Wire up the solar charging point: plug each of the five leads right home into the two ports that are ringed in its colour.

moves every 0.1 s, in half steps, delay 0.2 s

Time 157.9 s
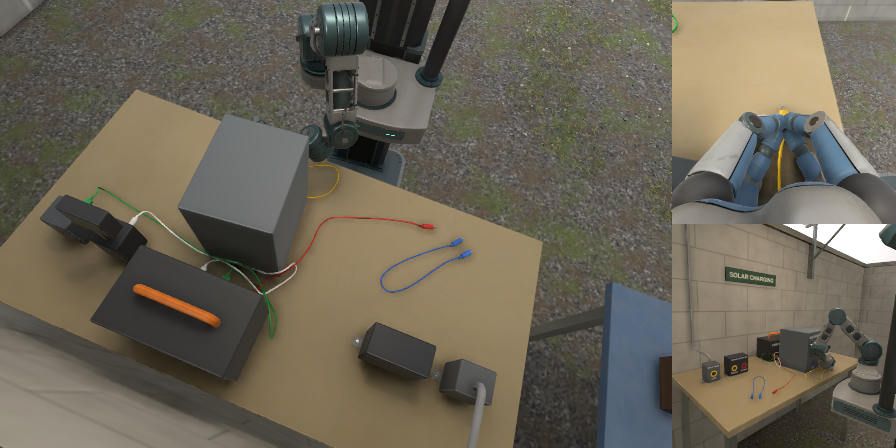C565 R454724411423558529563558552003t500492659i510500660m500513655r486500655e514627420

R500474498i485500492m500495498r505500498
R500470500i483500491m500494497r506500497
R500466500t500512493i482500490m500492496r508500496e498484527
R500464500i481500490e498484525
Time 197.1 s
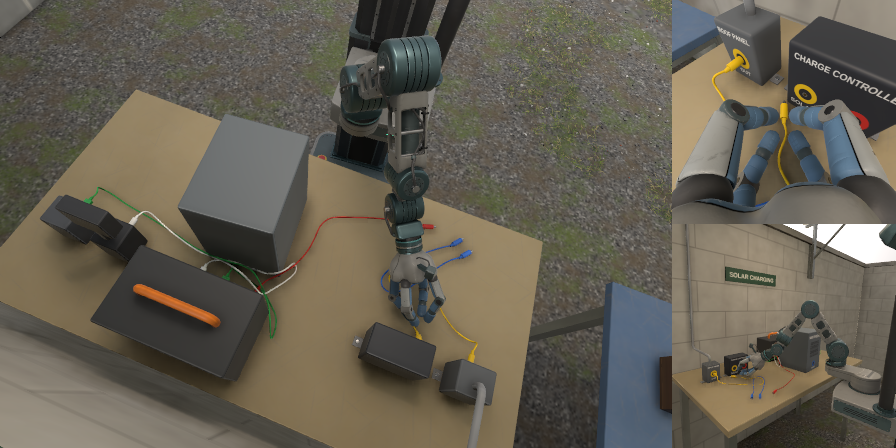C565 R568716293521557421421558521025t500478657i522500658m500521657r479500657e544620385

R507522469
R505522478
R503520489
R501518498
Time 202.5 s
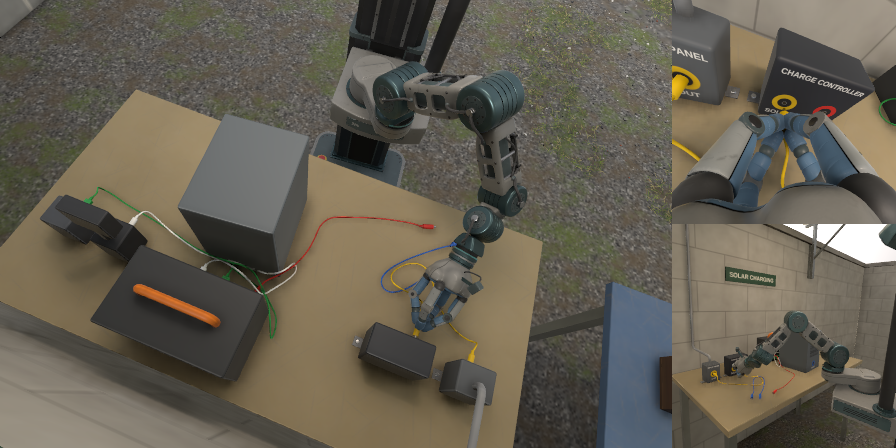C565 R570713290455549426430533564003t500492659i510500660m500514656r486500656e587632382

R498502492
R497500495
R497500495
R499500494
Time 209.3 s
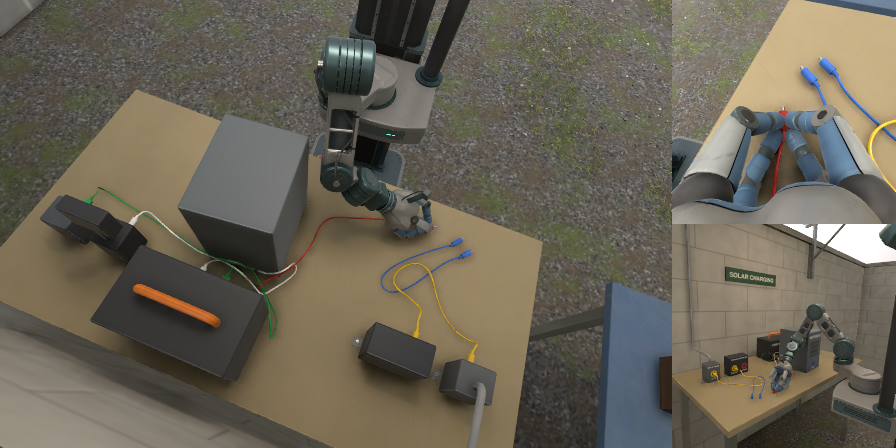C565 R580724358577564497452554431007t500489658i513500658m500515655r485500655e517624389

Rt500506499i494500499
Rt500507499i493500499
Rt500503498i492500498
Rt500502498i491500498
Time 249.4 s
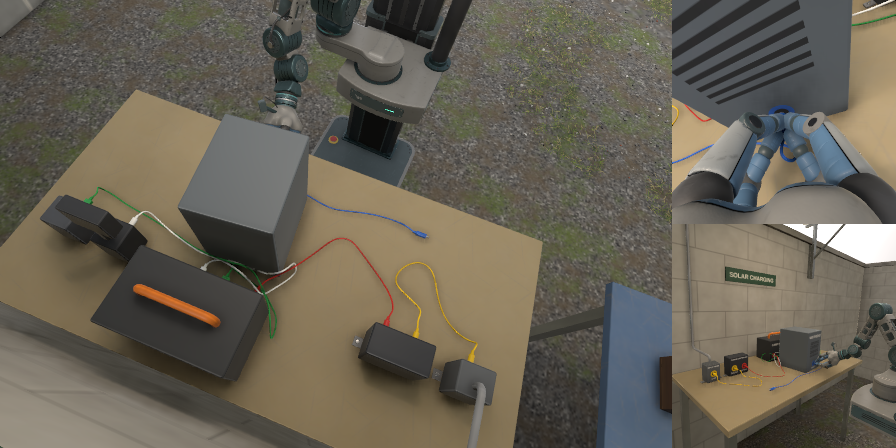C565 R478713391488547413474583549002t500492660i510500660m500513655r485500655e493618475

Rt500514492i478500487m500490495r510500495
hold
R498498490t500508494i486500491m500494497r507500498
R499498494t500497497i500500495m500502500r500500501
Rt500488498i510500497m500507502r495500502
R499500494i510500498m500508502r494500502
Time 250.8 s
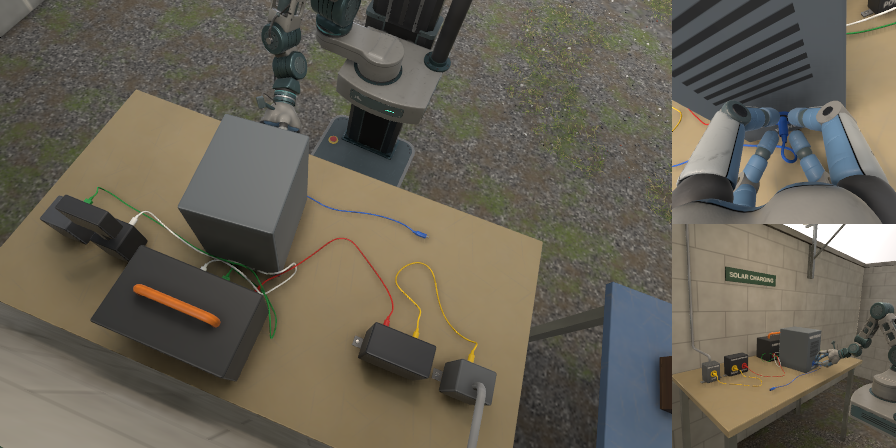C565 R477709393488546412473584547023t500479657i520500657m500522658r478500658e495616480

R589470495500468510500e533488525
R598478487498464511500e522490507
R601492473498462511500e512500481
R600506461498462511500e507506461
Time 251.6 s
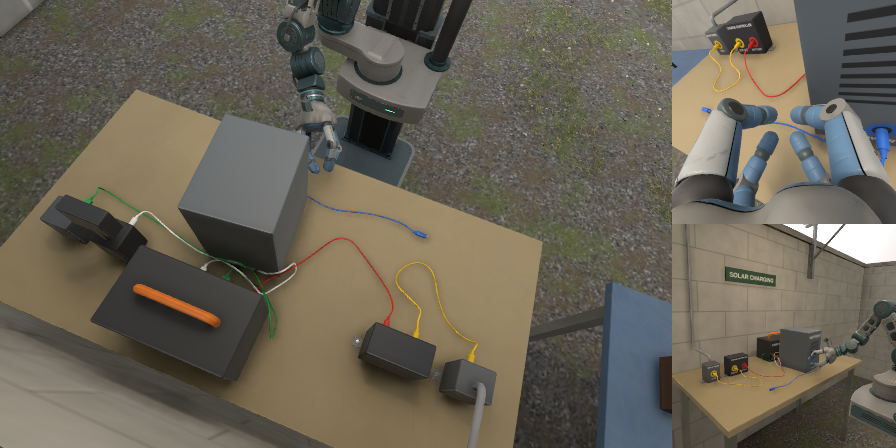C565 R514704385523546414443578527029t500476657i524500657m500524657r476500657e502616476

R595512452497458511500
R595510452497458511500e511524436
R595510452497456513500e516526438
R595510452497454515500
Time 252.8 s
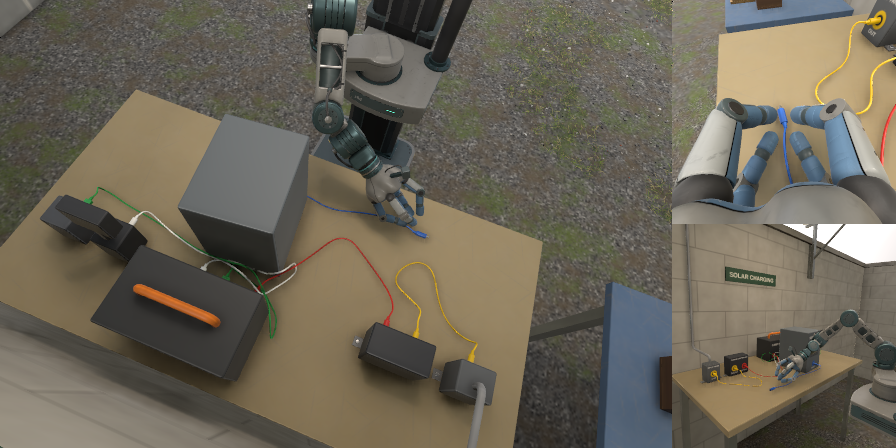C565 R570714357570556455428559463029t500476657i524500657m500524657r476500657e512631434

hold
hold
R505506495
R510514491502502501500
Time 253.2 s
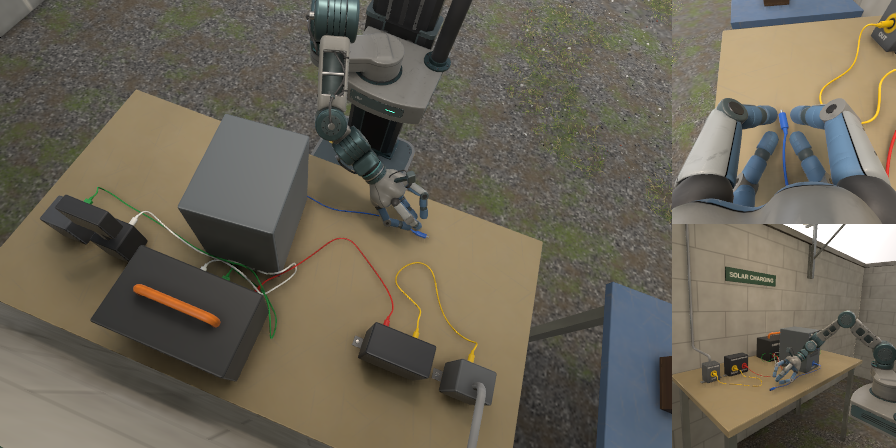C565 R571714356570556456429558461029t500476657i524500657m500524657r476500657e512631433

R515522486
R515526486
R512526489
R509520494
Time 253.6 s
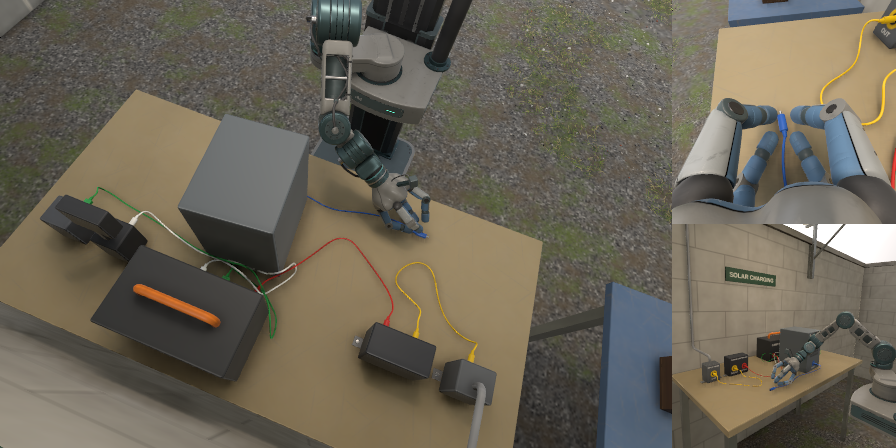C565 R574718354569557456428558462029t500476657i524500657m500524657r476500657e514634430

R506518499e503514497
R500518500
R498516500
R500516500
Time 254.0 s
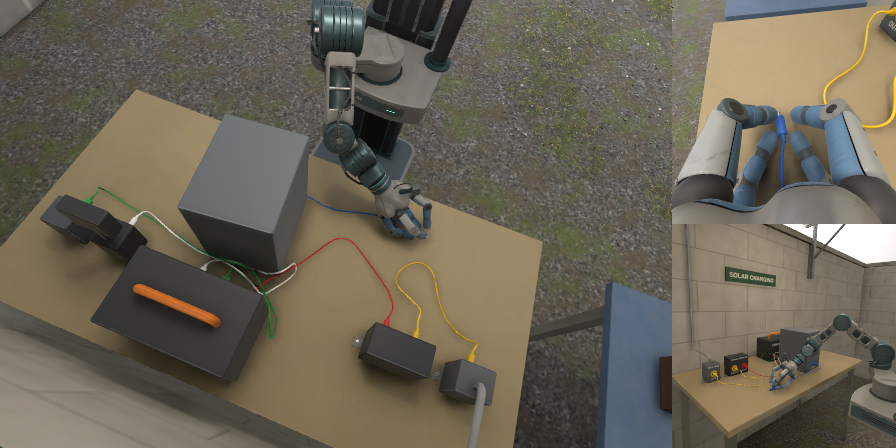C565 R575722353569557456428558462029t500476657i524500657m500524657r476500657e515637428

Rm500503501r497500501
Rt500504500i495500500m500499502r501500502
R500512502m500499502r501500502
Rt500504500i495500500m500499502r501500502
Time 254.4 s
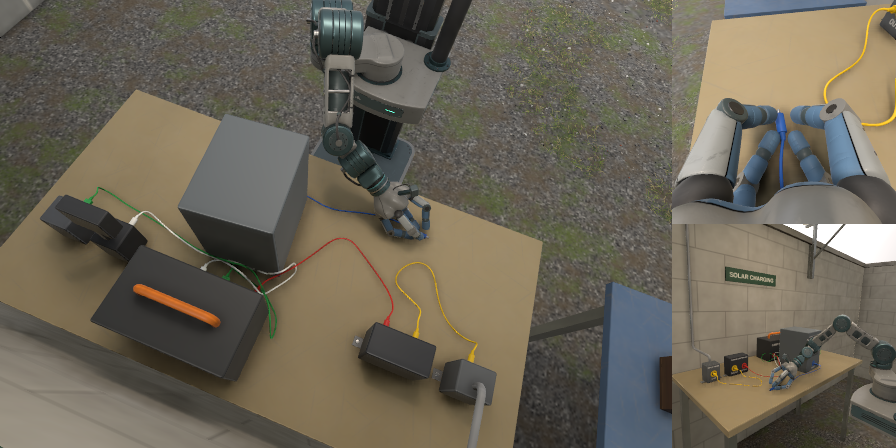C565 R575723353570557456428558462026t500476657i524500657m500520656r480500656e515637427

R502510501t500505500i495500500m500499502r502500502
Ri495500500m500503501r497500501
Rt500505500i495500500m500504501r496500501
Rt500505500i495500500
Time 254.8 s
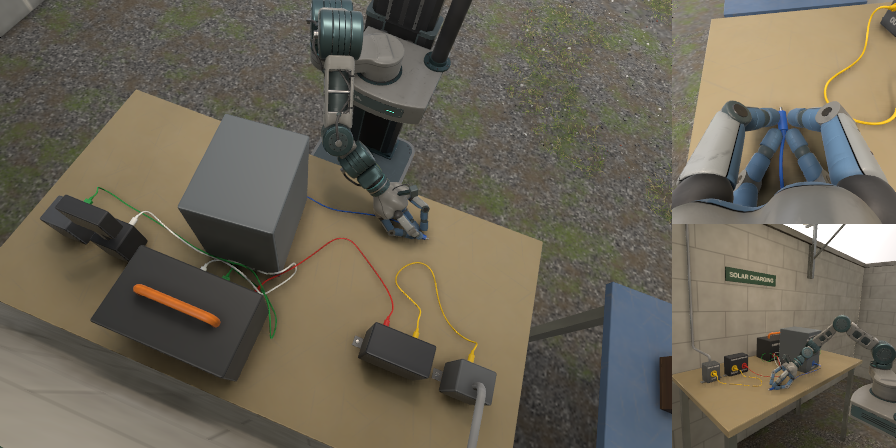C565 R574724353569557456428558462015t500482657i518500657m500515656r485500657e515638427

Rt500505500i495500500
Rt500505500i495500500m500504502
Rt500505500i495500500
Rt500505500i494500500
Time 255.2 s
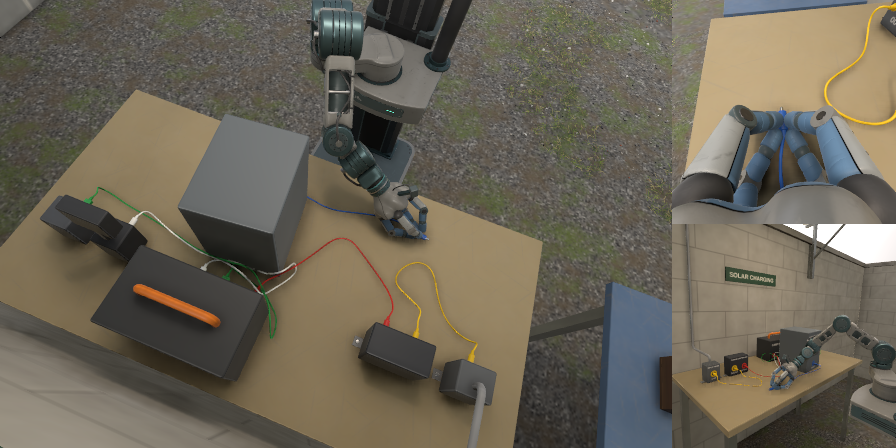C565 R575724353569557456428558462009t500487657i512500658m500516655r485500656e515638427

Rt500506499i493500499
Rt500507499i492500499
Rt500508499i491500498
Rt500507498i493500497r496500502
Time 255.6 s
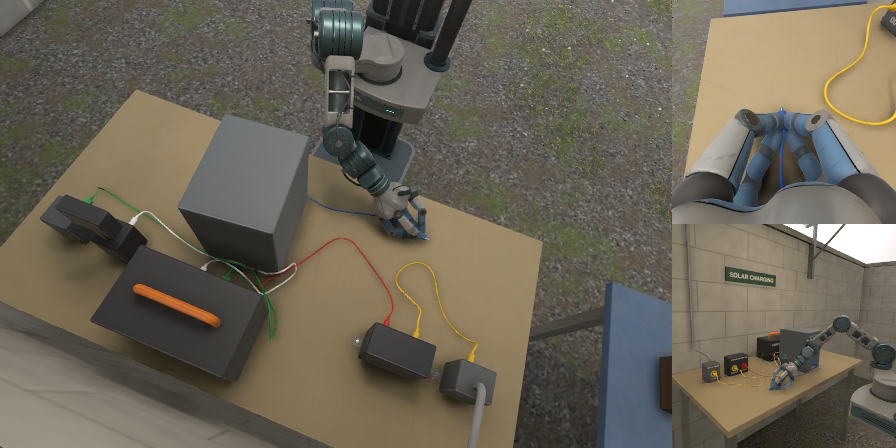C565 R575724353569557456428558462007t500490659i510500660m500516655r485500656e515638427

Rt500508496i488500494m500498500r502500500
Rt500512493i483500490m500493497r508500497
Rt500514492i480500489m500490496r510500496
Ri480500489
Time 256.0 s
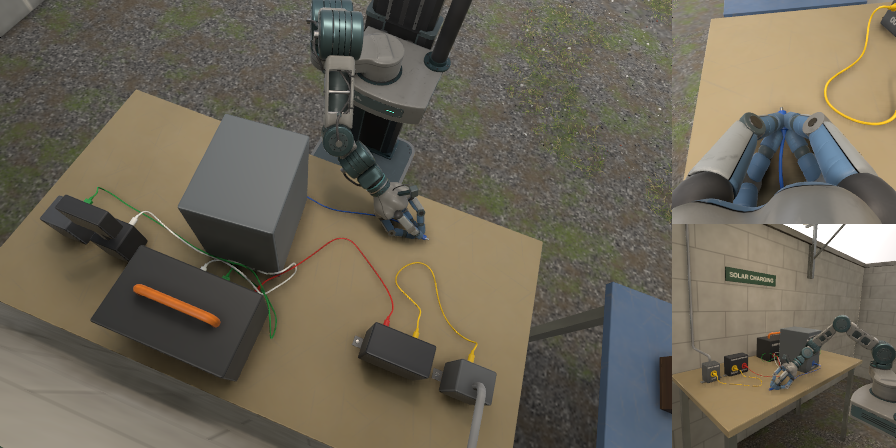C565 R575724353569557456428558462005t500491660i510500661m500515655r485500656e515638427

R502502500r509500496
R502496500t500513493
R502490500
R500484502t500512494i482500491m500493497r507500497
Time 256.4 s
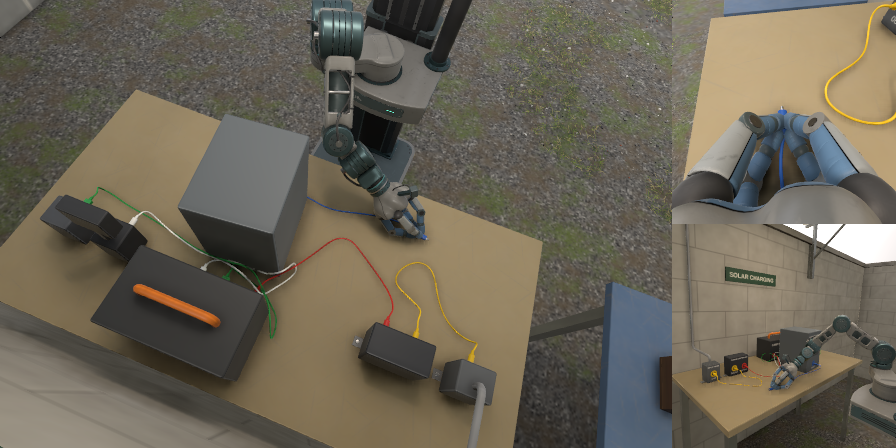C565 R575724353569557456428558462004t500491660i509500660m500514655r486500656e515637427

R500478502t500511494i484500491m500494497r506500497
R500472500t500512494i482500491m500493497r507500497
R500466500t500513493i481500489m500492496r509500496
R500460500i480500489m500491496
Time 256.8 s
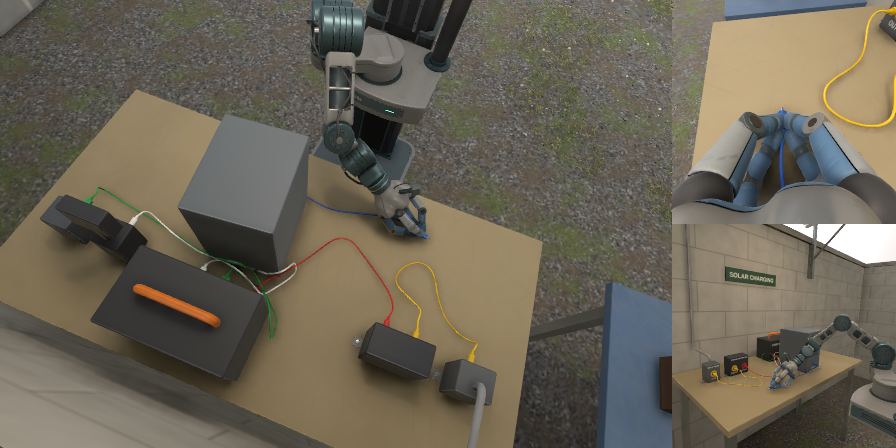C565 R575720353569557456428558462004t500491660i510500660m500514656r486500656e515635429

R500468500r509500495
Rr509500495
hold
R500500500
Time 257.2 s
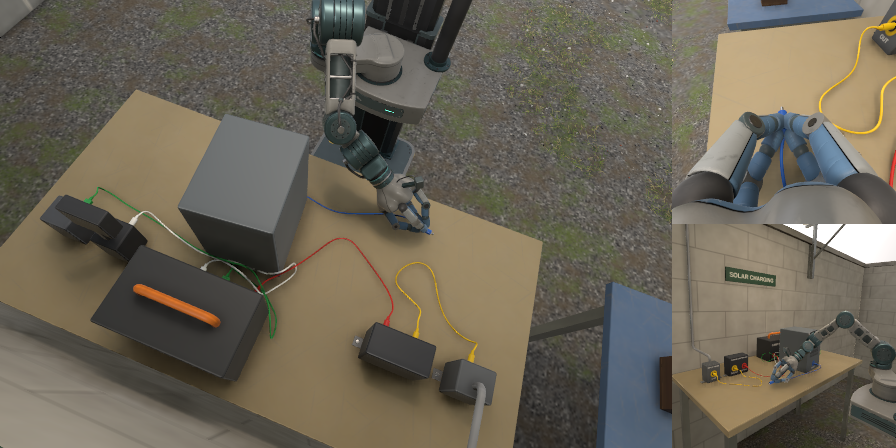C565 R575713353569557456428558462004t500491660i509500660m500514656r486500656e515631431

hold
R490498509500504500500
R470498522501508498500
R447496538503512495500
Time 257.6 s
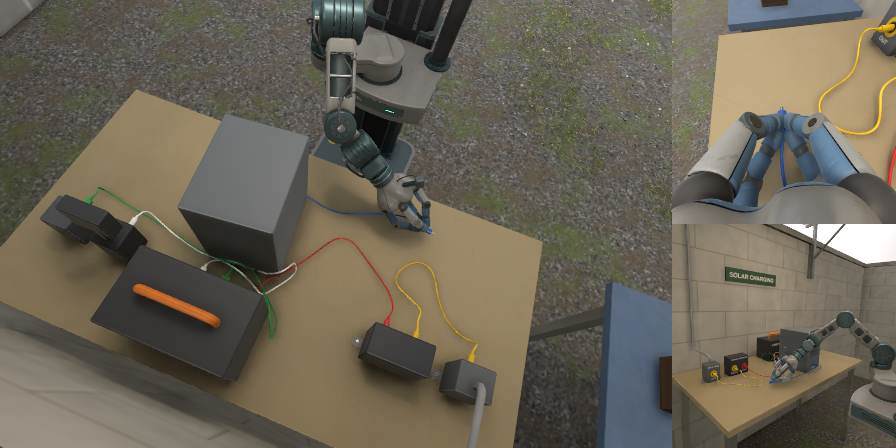C565 R574713354569557455428558463004t500491660i509500660m500514656r486500656e514631432

R430494550505516495500
R421492556505518495500e465478566
R420492559505520495500e466482570
R417494557507520494500
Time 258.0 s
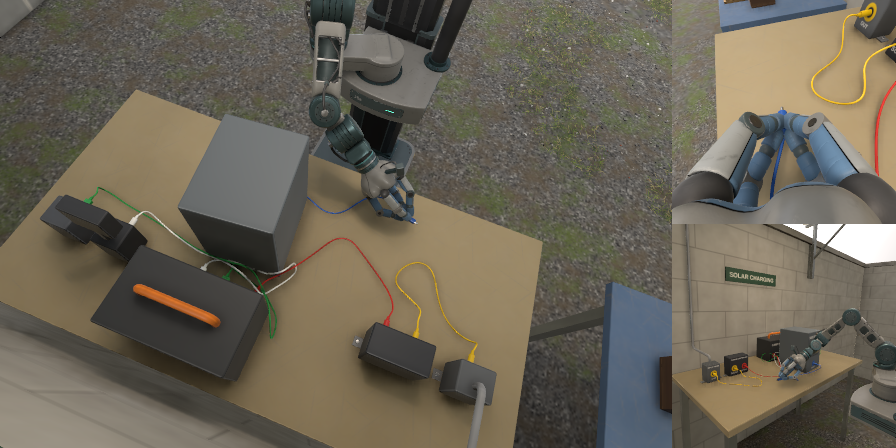C565 R560712363565556449426562473004t500491660i509500660m500514656r486500656e508626443

R419494555506518492500
R416496553508518492500
R416494553510520489500
R417494555510520489500
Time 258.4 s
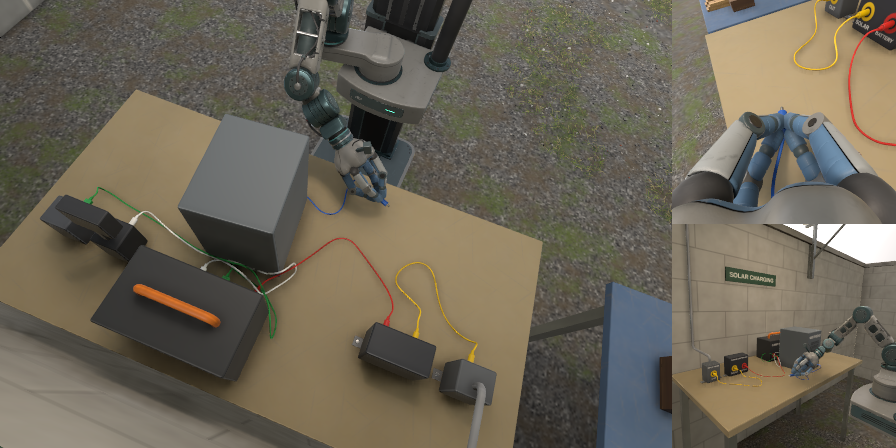C565 R542710375560555442427567487004t500491660i509500660m500514656r486500656e500623457

R416496553510518489500
R416496551510518489500e469502557
R413496550509518487500
R414496552509518487500
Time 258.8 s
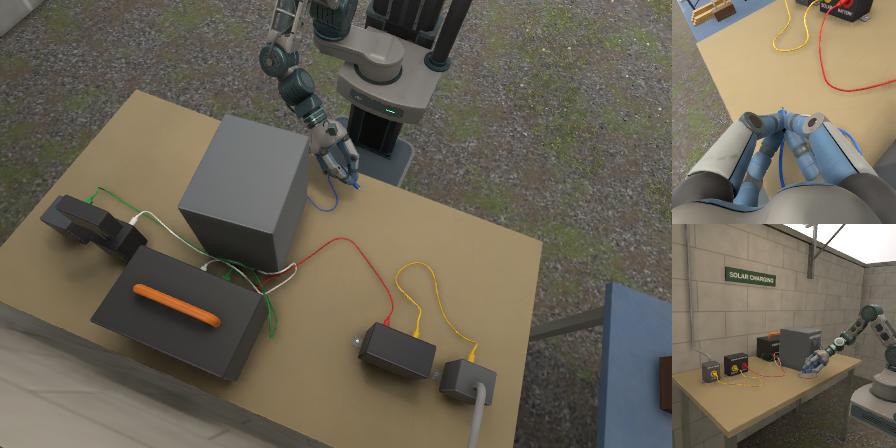C565 R523709387556555437432573503004t500491660i509500660m500514656r486500656e493621469

R413498548509520487500
R414496546509520487500
R415496547509518487500
R410496545507518486500
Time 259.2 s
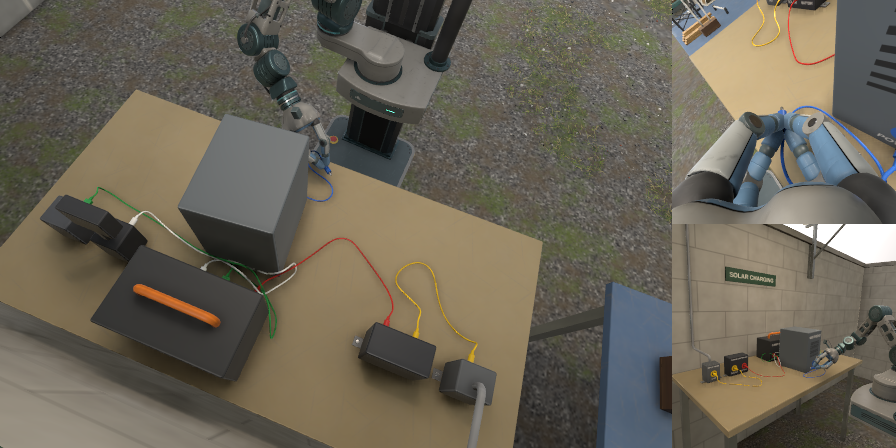C565 R504708398551554433440578517004t500491660i509500660m500514656r486500656e486622479

R410496543507518486500
R409496539507518486500e464520538
R408496535505518486500
R406496529504520485500
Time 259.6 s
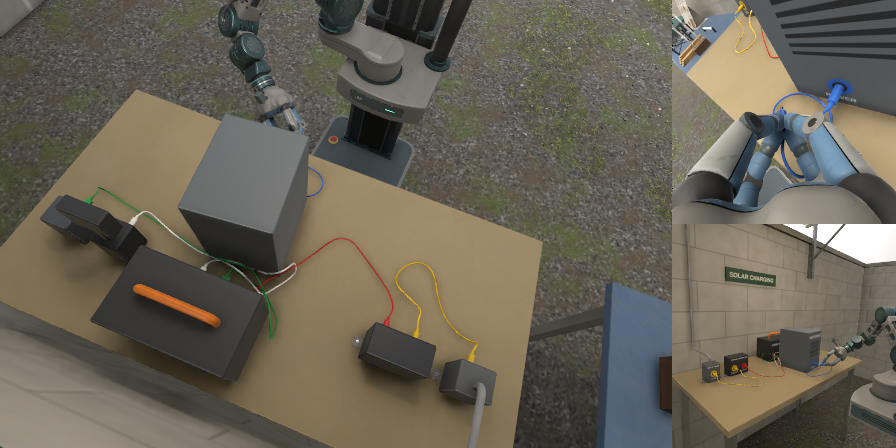C565 R485707407547552429452583529004t500491660i509500660m500514656r486500656e478624488

R404496521504522485500
R404496511504522485500
R404494503504522485500
R407496483502524483500
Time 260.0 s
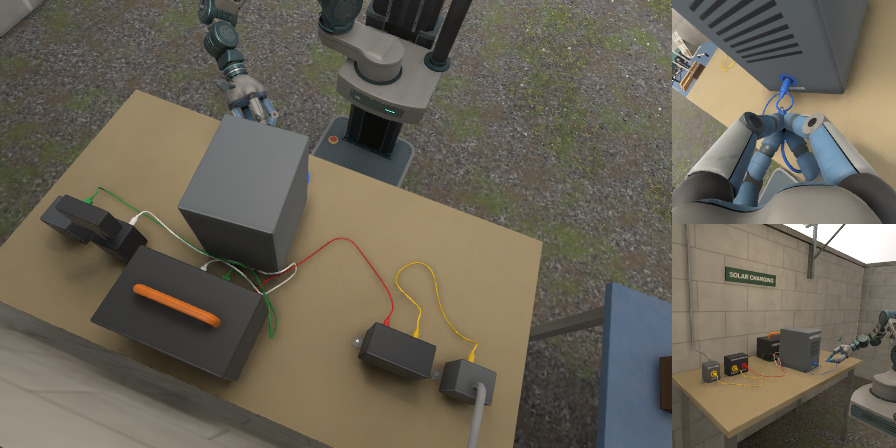C565 R464706412542550424467586539004t500491660i509500660m500514656r486500656e469629492

R416496461500528484500
R431496437501530485500e480524470
R447496418501528487500
R461496415500526490500
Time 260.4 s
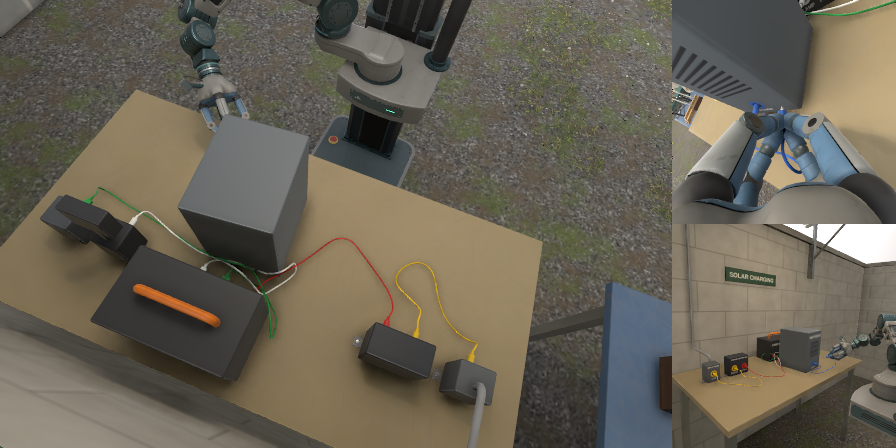C565 R445705404533546418487589545004t500491660i509500660m500514656r486500656e462635489

R470496419498524492500
R478496433499520494500
R484498450499516494500
R490500469499510496500
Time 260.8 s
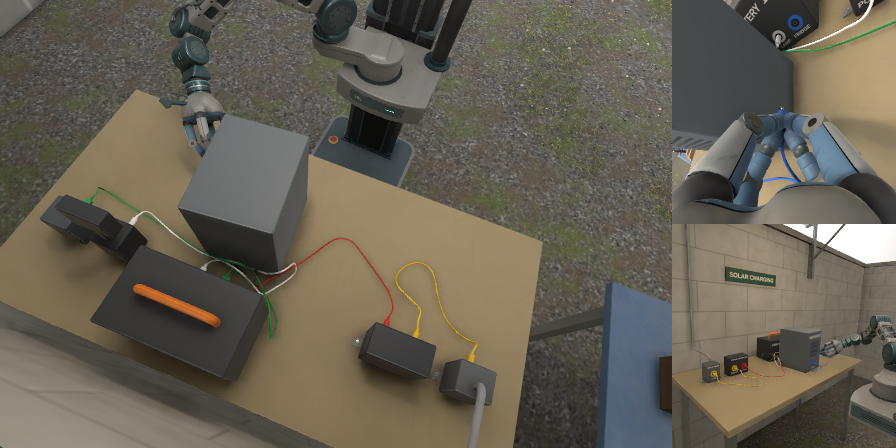C565 R438704388522544413500589545004t500491660i509500660m500514656r486500656e461637479

hold
hold
hold
hold
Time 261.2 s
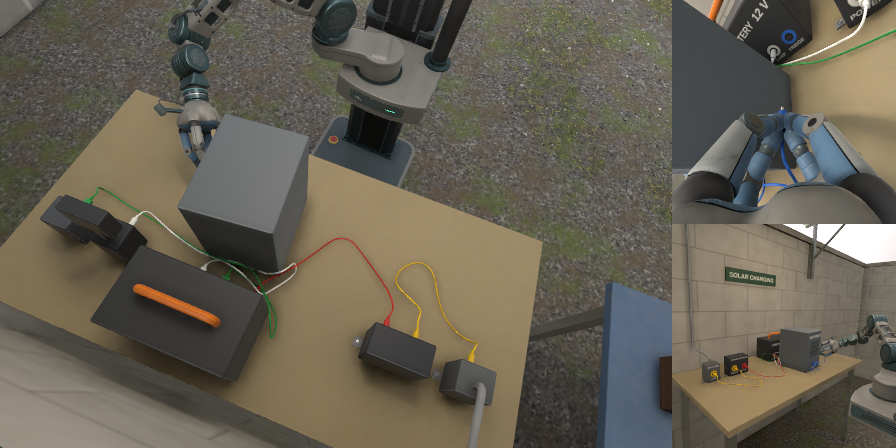C565 R436704384519544412504589545004t500491660i509500660m500514656r486500656e461637476

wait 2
B504500500
B517500500
B532500498
R500504492 B542499493
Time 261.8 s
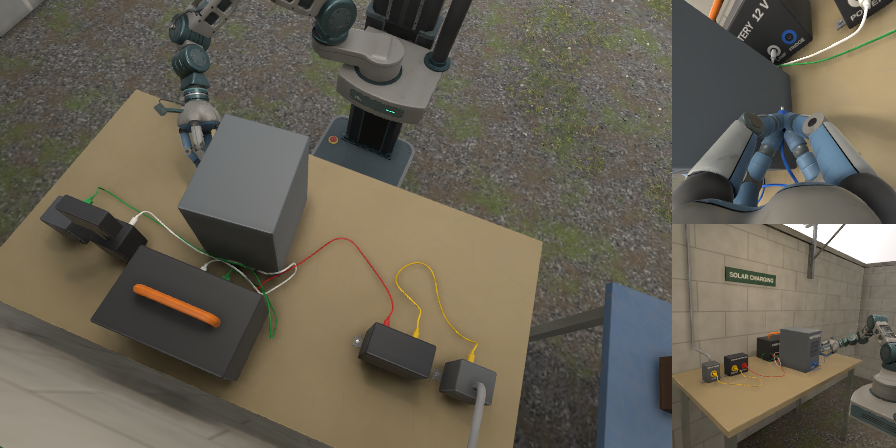C565 R437704382519543412504589545004t500491660i509500660m500514656r486500656e460637472

B543499490
B536499492
Rt500511494i484500491m500495497r505500497 B522499493
Rt500509496i487500494m500498499r502500499
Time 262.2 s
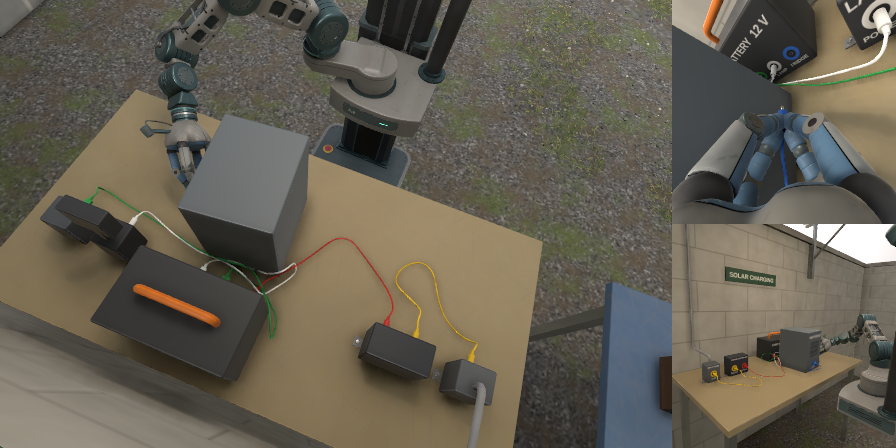C565 R430704364520544412503589545004t500491660i509500660m500514656r487500656e453637456

hold
Rt500510495i486500493m500496498r504500498
Rt500511494i484500491m500494497r506500497
Rt500512494i483500491m500493497r507500497
